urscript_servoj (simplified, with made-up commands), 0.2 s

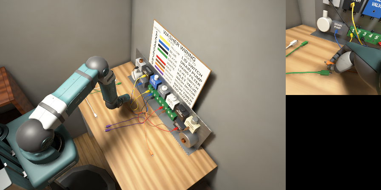R joints -17 77 99 -40 41, 587 195 18, 12 45 -88, 97 -26 0, 3, tips 15 33 124, 16 59 126, 6 43 75. Torso joints 860. Base. Camera 110 -425 1134, 44 40 -80, 73 -68 7
servoj([-0.2949, 1.3358, 1.7192, -0.6971, 0.7214])
rq_move(248)
set_thumb([0.015, 0.033, 0.124])
set_index([0.016, 0.059, 0.126])
set_middle([0.006, 0.043, 0.075])
set_torso([0.860])
set_base([0.000, 0.000, 0.0000])

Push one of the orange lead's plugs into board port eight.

rq_move(255)
set_thumb([0.015, 0.033, 0.123])
set_index([0.016, 0.057, 0.125])
set_base([0.000, 0.000, -0.0002])
